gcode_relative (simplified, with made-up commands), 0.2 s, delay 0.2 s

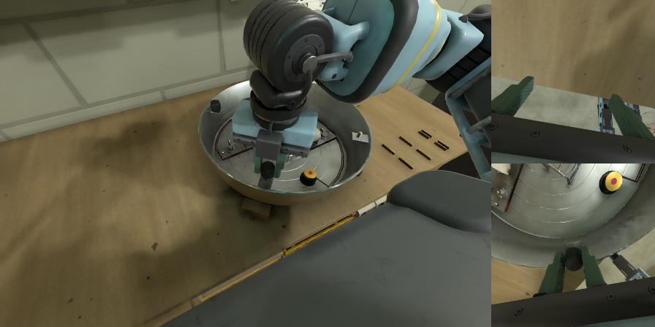R 374 -166 121, 0 0 -100, -67 -74 0, 25. L 342 412 149, 0 -1 -100, 0 -100 1, 110. Base. Head -26 52. Camera 192 -33 415, 56 -27 -78, -43 -90 0

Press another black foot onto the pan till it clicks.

T1 G91 G1 X-0.1 Y0.3 Z-2.0 A0.0 B0.0 C0.0 S0.1
